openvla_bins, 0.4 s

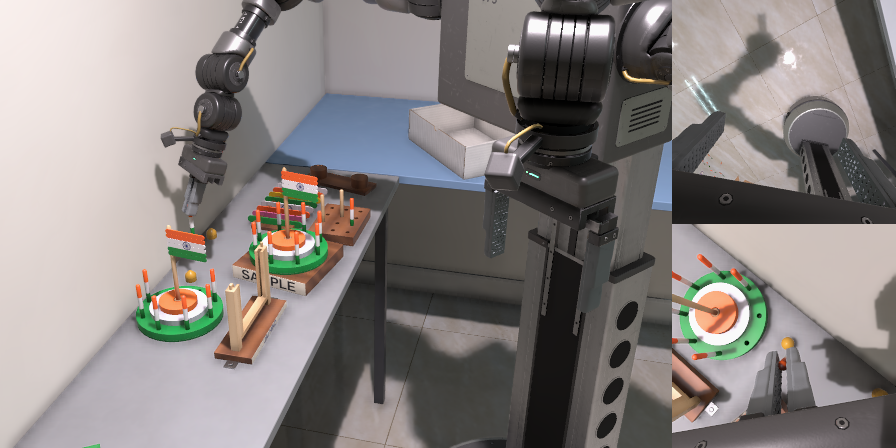R -301 -32 1640, -31 92 23, -58 -38 72, 7. L 196 43 764, 2 88 47, -56 -38 73, 110. Base. Camera 908, -2 -88 -47

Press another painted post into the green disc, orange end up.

103 181 95 129 135 132 0 128 128 128 128 128 128 255 128 128 128
